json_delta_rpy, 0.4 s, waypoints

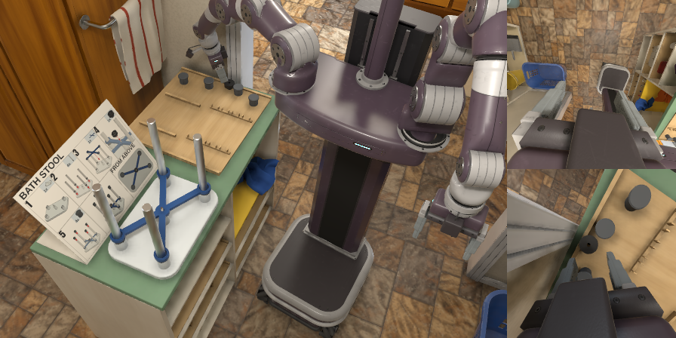R -184 -610 890, -17 18 -97, 70 72 1, 56. L 341 324 1223, 4 5 -100, 1 -100 -5, 94. Base. Camera 961 235 2051, -54 -33 -78, -53 85 1

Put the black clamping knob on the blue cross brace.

{"right": {"position": {"x": -5.6, "y": 6.2, "z": -3.8}, "rotation": {"roll": -5.3, "pitch": -0.6, "yaw": -12.1}}, "left": {"position": {"x": 0.0, "y": 0.5, "z": -0.3}, "rotation": {"roll": -0.1, "pitch": 0.1, "yaw": 0.0}}}
